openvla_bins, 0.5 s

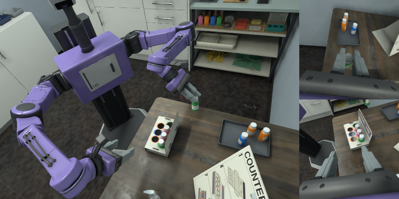R -93 169 643, 49 -12 86, 85 28 -45, 60. L 189 -10 771, 76 64 10, -52 69 -49, 21. Base. Camera 777, -17 -65 -74

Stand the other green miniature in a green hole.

128 128 128 128 128 128 163 59 149 134 124 110 107 0 128 128 128
